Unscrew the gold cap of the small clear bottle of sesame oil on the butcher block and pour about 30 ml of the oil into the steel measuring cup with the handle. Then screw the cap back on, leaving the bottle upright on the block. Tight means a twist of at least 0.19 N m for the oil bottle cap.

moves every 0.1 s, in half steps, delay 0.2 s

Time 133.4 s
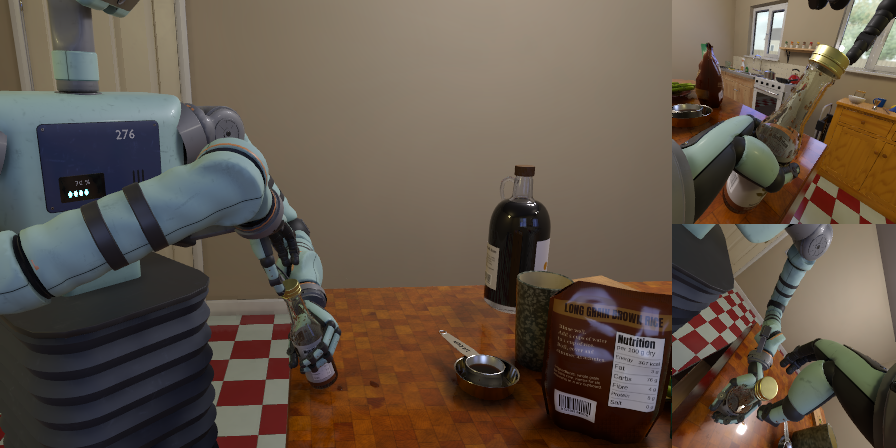C514 R482558414525595521508477597056t513503604i517577606m503566602e407543358 L487593414463551422413511548004t513474602i518454601m504460603e472578532

hold
Ri499503499
Rm500499496
Rt500499500
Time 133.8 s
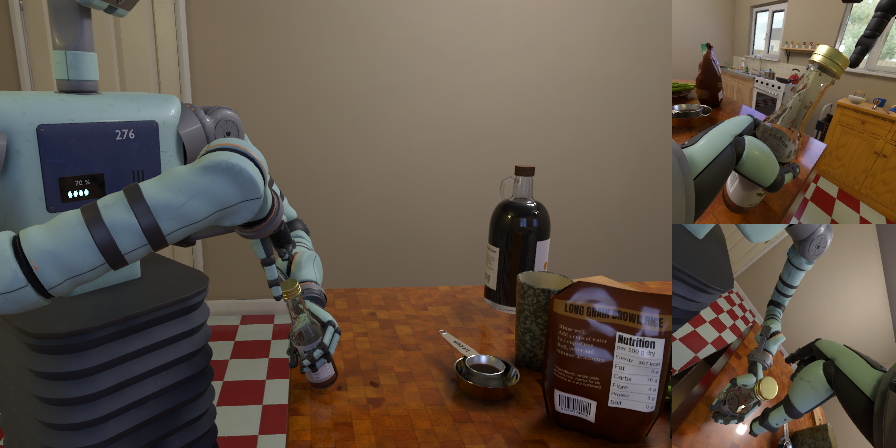C514 R482558414525595521508477597059t513491603i513587605m505537566e407543358 L487593414463551422413511548004t513474602i518454601m504460603e472578532

R500498500t500507501i500497501m500500499
R502502502t500511498i500491500
R504504502498498498500t500515492i500489496
R504506502496486496500t500513487i500488490
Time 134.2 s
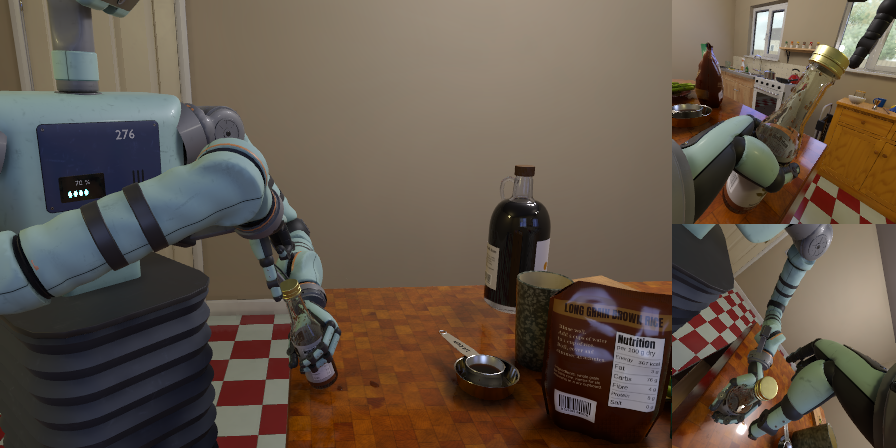C514 R482559414525595521508477597056t513493604i513587605m505537562e407543358 L487593414463551422413511548004t513474602i518454601m504460603e472578532

R502506502494474494500t500508492i500491491
R500504502492464493500t500503500i500495498m500500499
R500500502487458491500t500500499i500500498m499500500
R498498502487458491500t500501499i500500499m500500501
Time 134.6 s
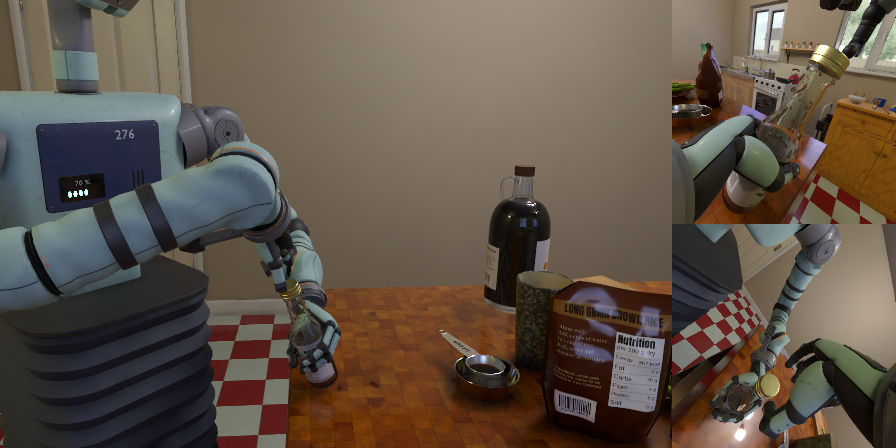C514 R483560414525595521498479598034t513508594i513572597m505537562e409541359 L487593414463551422413511548004t513474602i518454601m504460603e472578532

R498496502487458491500t500505499i501494498m500500499
R498496500487458491500t500499498i500500497m501500500
R498498500490462493500t500500499i500501500 Li498517492m501509494
R498498500494476496500t500504498i500496498m500500499
